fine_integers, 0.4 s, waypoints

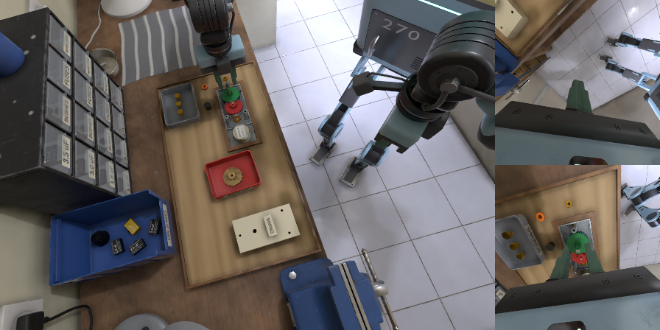R 436 -353 981, 1 0 -100, -80 60 -1, 28. L 426 55 1085, 0 0 -100, -100 -4 0, 0. Base. Camera 723 12 1532, -22 -28 -93, -62 78 -9
43627,-35281,98118,-14091,27984,-34,2824,42624,5529,108547,-22648,21690,-4,0,0,0,0

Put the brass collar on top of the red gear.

39749,-40637,97043,-13977,28088,-133,2824,42580,5483,108553,-22645,21687,0,15,-4,1,-1
